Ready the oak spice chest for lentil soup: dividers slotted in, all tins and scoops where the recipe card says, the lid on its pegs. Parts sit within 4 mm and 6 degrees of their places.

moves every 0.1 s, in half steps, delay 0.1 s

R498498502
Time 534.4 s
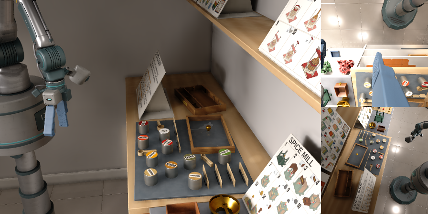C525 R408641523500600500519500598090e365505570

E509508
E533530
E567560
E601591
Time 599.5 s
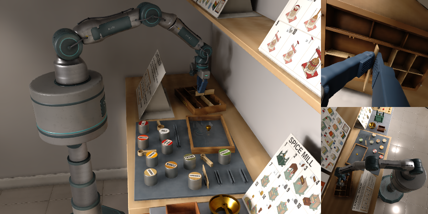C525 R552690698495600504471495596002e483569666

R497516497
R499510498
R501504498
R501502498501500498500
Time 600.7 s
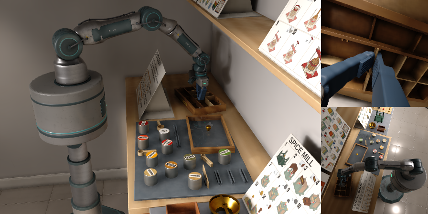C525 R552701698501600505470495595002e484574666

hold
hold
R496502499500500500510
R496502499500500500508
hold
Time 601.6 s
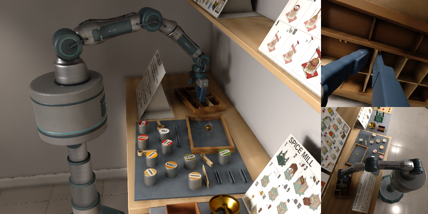C525 R552702698501600505470495595014e484575666

hold
R498466499
R497436497500502500500
R496412478501508498500
R491418447500516500503
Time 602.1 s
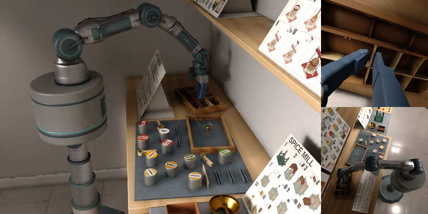C525 R552694698501600505471495596014e483570666

R491444408500528500503
R489478380498536501503
R488500361498542502500
R489502358498544502500
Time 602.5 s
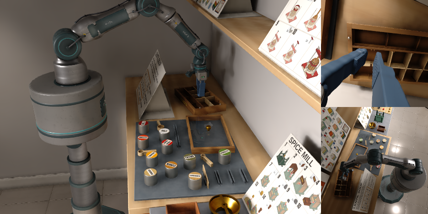C525 R551685679503600505492496600017e482555657

R486500355498544502500
R487500356498542502500
R487500356498542502500
R487502358498544500500
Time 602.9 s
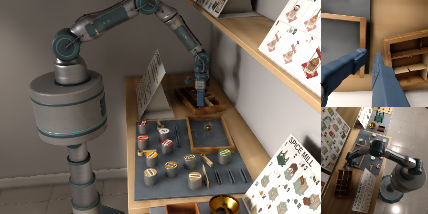C525 R548686649503600504522496597017e483550641

R487502359498544501500
R487500358496544501500
R487500359496542502500
R487500359498542501500
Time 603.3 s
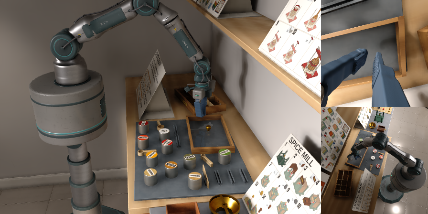C525 R546686620503600502551497586017e483548625

R488500360498544501500
R488500358498544501500
R488502361497542503500
R487502360499542501500
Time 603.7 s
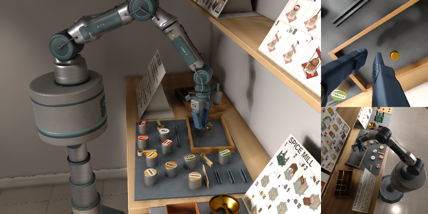C525 R544687591502600501575497566017e482550608

R488502361499544502500
R488500360497544500500
R488500363497544501500
R489500363497542501500
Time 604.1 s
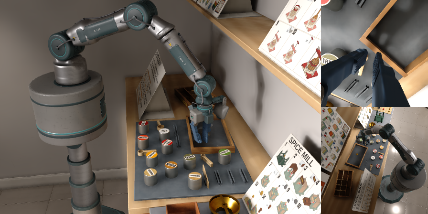C525 R542688562501600501592499540017e479555591

R487500364499542502500
R487500371498540501500
R490500397498532500500
R492500430498522500500
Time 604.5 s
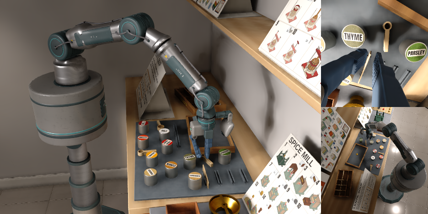C525 R540688535500600500599500512017e475565577

R495498465
R497496490498504500500
hold
hold
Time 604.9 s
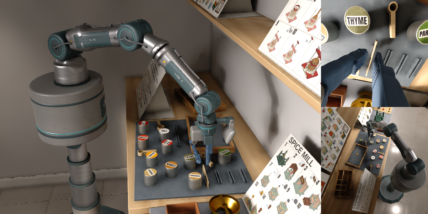C525 R539689528500600500600500504017e473570572

hold
hold
R498496504
R498496508
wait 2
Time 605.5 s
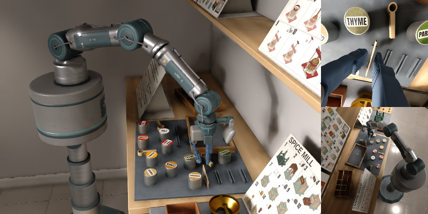C525 R539689528500600500600500505017e474570572

hold
R498510502
R498524502
R496536502
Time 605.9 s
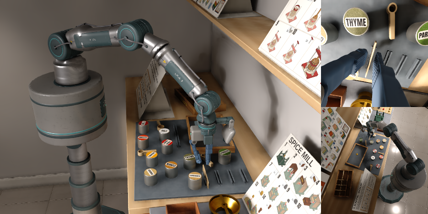C525 R539690528500600500600500505017e474570572

R496538502
R496536502
R494532502
R494522502
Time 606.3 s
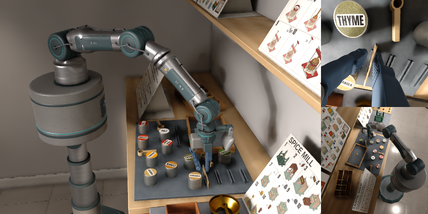C525 R539698528500600500600500505017e475577572

R494514502
R496504502
hold
hold
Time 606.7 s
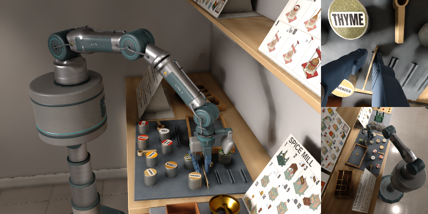C525 R539701528500600500600500505017e475579571

R496498502500500500483
hold
hold
hold
hold
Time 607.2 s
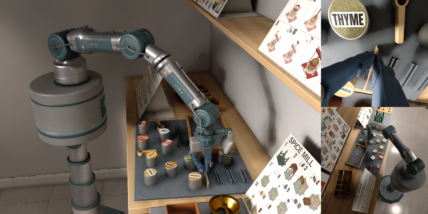C525 R539701528500600500600500505002e475579571

hold
R496470506500498500500
R497440514500496500500
R502416544500486500500
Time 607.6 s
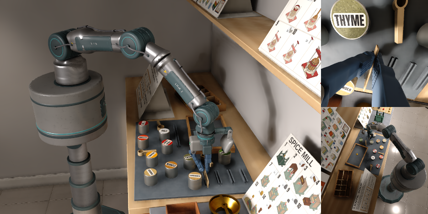C525 R539698529501600500600499506002e475578571

R507418581500474500500
R512444614500464500500
R515474630500458500500
R515494638502454500500
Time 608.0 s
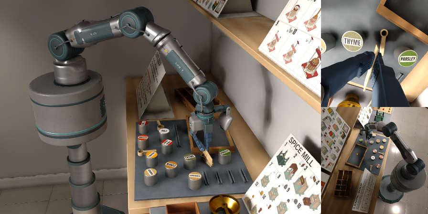C525 R540685546501600500597499525002e475560580

R515496638502454499500
R512496638503454497500
R512498638504454497500
R513498638503454499500
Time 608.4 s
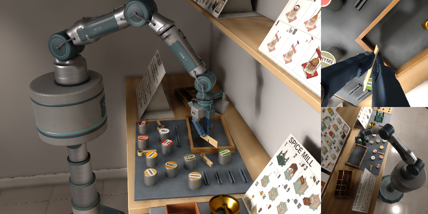C525 R544685574502600501583498555002e479553594

R514498638501454498500
R515498639501454498500
R514500639504454499500
R514498637504456499500
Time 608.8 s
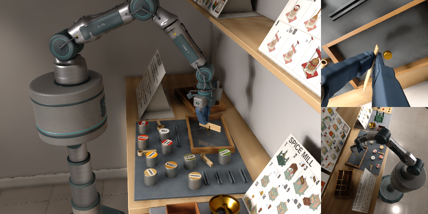C525 R547685602502600502561497579002e482550610

R514498637503456498500
R513498639503454498500
R513500639502454499500
R513500637503454501500
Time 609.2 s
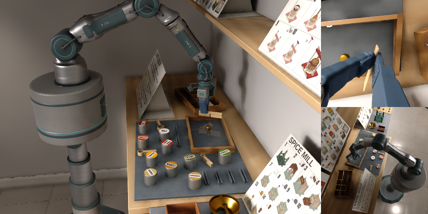C525 R551686630502600504533496594002e484550626

R514498636504454499500
R515498636504454499500
R512498636504454499500
R512498634504456500500
